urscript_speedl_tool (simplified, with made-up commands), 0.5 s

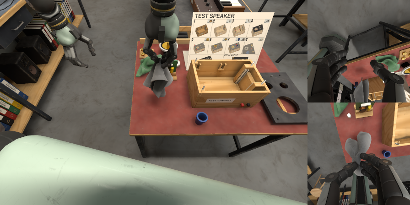R 22 306 362, 0 100 0, 100 0 -6, 3, tips 0 -11 143, 23 12 147, 0 9 148, -23 12 146. L -301 411 493, 26 96 -5, 44 -7 90, 58, tips 0 39 145, 23 -37 146, 0 -37 146, -23 -37 147. Base. Camera 1404, 0 85 53, 100 0 0

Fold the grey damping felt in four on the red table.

right: speedl(in_tool([0.000, 0.000, -0.036, 0.00, 0.00, 0.00]), a=5)
right: rq_move(255)
right: set_thumb([0.000, 0.000, 0.000])
right: set_index([0.000, 0.000, 0.000])
right: set_middle([0.000, 0.000, 0.000])
right: set_ring([0.000, 0.000, 0.000])
left: speedl(in_tool([-0.056, -0.014, 0.032, -0.20, -0.52, -0.24]), a=5)
left: rq_move(137)
left: set_thumb([0.000, 0.000, 0.000])
left: set_index([0.000, 0.000, 0.000])
left: set_middle([0.000, 0.000, 0.000])
left: set_ring([0.000, 0.000, 0.000])
set_base([0.000, 0.000, 0.000])
